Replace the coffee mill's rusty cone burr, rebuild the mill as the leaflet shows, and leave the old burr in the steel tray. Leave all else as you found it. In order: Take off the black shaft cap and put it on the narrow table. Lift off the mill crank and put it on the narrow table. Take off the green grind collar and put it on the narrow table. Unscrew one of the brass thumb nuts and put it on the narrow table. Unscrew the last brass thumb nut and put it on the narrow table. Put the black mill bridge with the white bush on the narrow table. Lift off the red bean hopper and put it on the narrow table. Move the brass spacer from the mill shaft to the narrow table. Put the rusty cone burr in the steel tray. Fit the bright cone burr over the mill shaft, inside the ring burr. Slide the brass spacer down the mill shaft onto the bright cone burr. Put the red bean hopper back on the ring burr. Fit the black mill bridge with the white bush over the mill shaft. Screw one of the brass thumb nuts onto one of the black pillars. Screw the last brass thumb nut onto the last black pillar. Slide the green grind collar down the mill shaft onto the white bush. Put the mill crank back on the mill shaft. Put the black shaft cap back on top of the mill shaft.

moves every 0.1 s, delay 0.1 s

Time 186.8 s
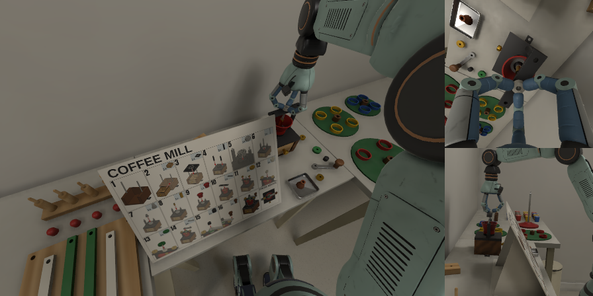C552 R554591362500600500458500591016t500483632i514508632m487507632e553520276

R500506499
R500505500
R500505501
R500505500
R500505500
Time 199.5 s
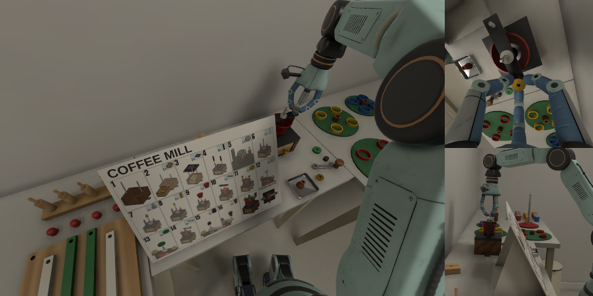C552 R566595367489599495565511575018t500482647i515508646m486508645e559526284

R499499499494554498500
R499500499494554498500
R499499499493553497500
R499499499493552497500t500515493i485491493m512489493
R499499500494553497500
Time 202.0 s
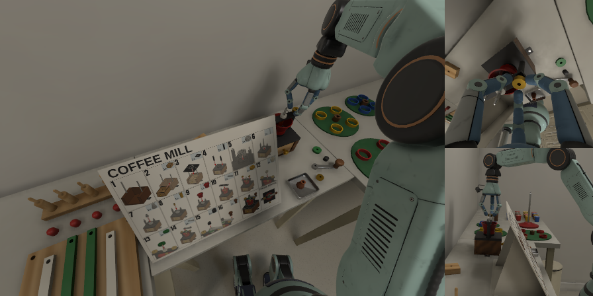C552 R566594367489599495587508451028t500478647i518512646m480510647e559526284

R500500500507443503500t500499500i501500500
R500500500506443503500i501500500
R501500500506443503500
R500500500507443503500
R500500500507444503500
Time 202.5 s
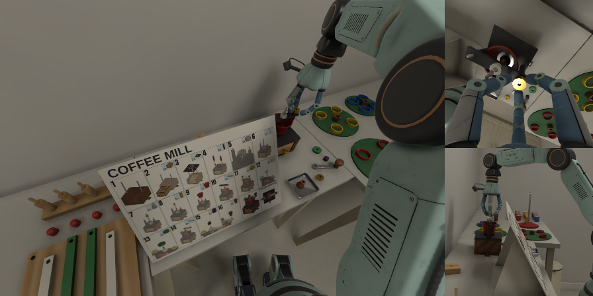C552 R566594367489599495583512554029t500477647i519511646m480511647e559525284

R500500500506443503500
R500500500506443503500
R500500500507444503500
R500500500507444503500
R500500500506443503500
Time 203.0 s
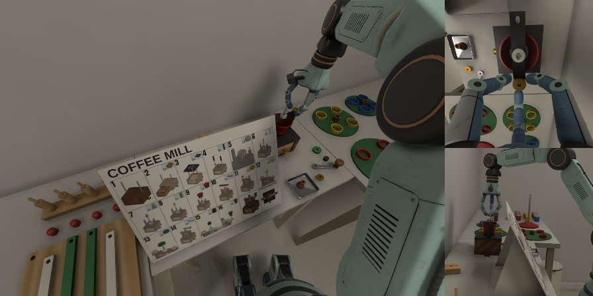C552 R566594367489599496492503600029t500477647i519511646m480511647e559525284

R500500500506443503500
R500500500507443503500
R500500500507444503500
R500500500506444503500
R500500500506443503500
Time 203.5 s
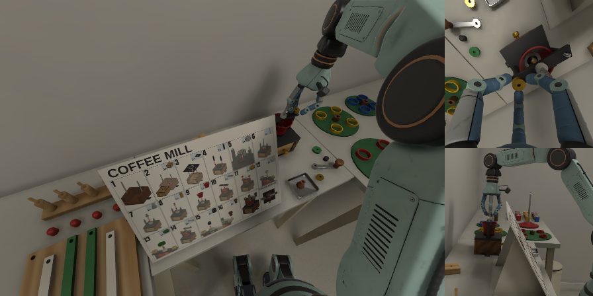C552 R566594367488599495405490530029t500477647i519511646m480511647e560526284

R500500500507443503500
R500500500507444503500
R500500500507444503500
R500501500507444503500
R500501500507444503500
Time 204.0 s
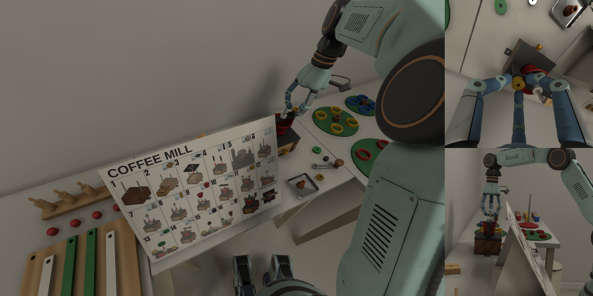C552 R566594367488599495422488439029t500477647i519511646m480511647e560526284

R500502500506447503500
R500502500504467502500
R500501500502488500500
R500500500500498500500
hold
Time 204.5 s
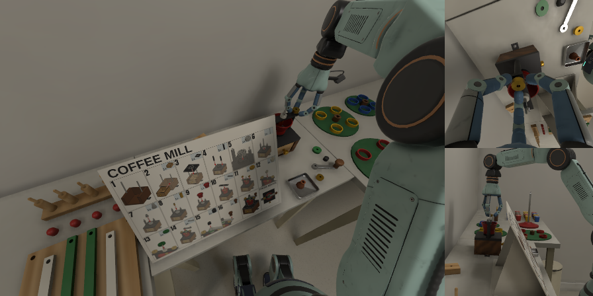C552 R566595367488599495463491408029t500477647i519511646m480511647e560526285

R500500500
Rt500505500i496497500m505497500
R500500500500501500500
R500500500500502500500t500505500m505497500
R500500500t500499499i496498500m506497499
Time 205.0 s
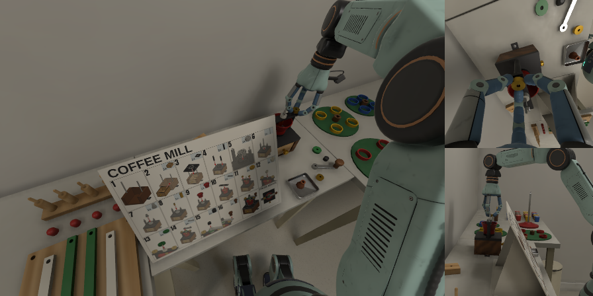C552 R566595367488599495461491408022t500480647i516509647m484509647e560526284

R500500500500502500500t500504498i497498498m505498497
R500500500499505499500t500509496i491495495m510494494
R500500500499511499500t500514494i485492491m515491491
R500500500497528499500t500514494i484491491m516490490
R500500500495544498500i484492491
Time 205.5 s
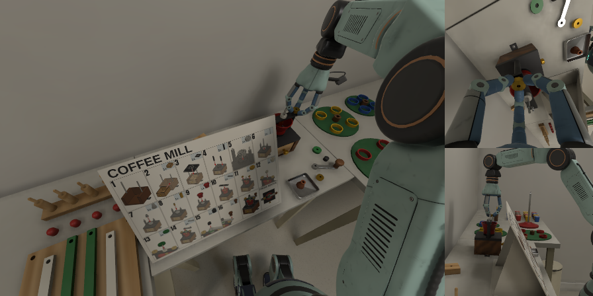C552 R566595367488599495442489420018t500482646i515508646m486509646e560526284

R500500500494551497500
R500499500493554497500m515489491
R500499500493554497500
R500500500493554497500
R500500499494555497500
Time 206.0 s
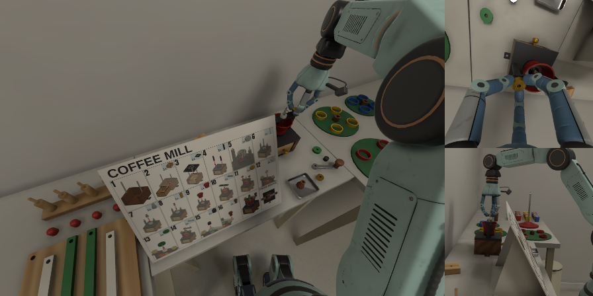C552 R566595367489599495402490517018t500482646i516508646m486509646e559526284

R500500499494554498500i483493491m515488491
R500499499493554498500
R500500499493554498500
R500500499493554497500
R500499499493554497500
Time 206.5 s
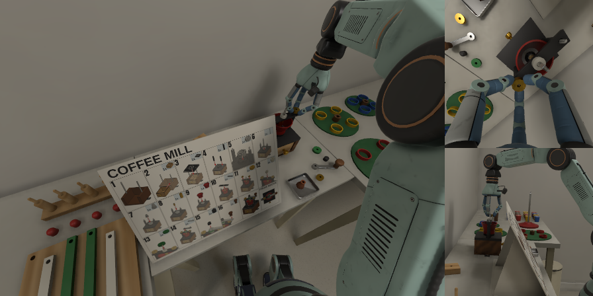C552 R566595367489599495464500593018t500482646i516508646m486509646e559526284

R500500499493554498500i482493490m514488491
R500500499493554498500
R500500499493554497500
R500499499494553497500i481494490m513488492
R500499499494554498500
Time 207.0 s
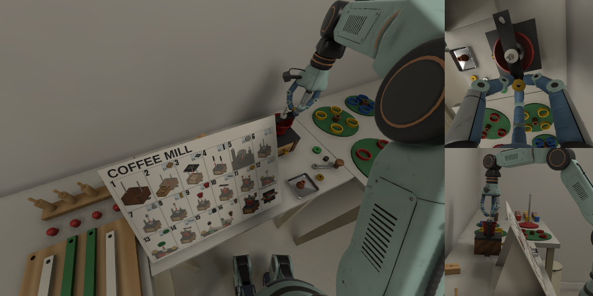C552 R566595367489599496561510579018t500482647i515508646m486508645e559526284

R500500499493555498500
R500500499493555498500
R499500499494554497500
R499499499493554497500i483495492m513489493
R499499499493554498500
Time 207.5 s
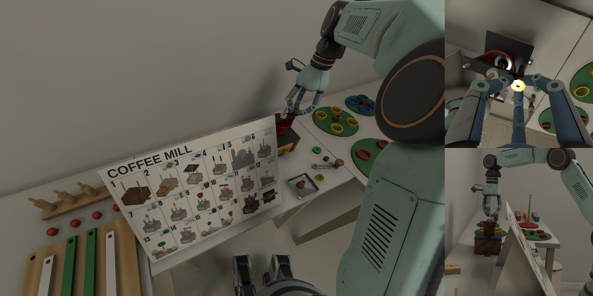C552 R566595367489599495599510488018t500482647i514508645m485508646e559526284

R500500499494554498500
R499500498494554497500m515489491
R499500498493554497500
R499500499493554498500
R499499499494554498500
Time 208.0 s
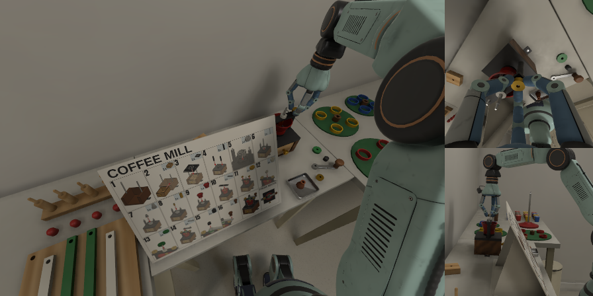C552 R566595367489599495541500409018t500482647i513509645m484507647e559526285

R499499499494550497500i485493492m516490491
R499500499496531498500
R499500500499511500500
hold
R499500499500500500500
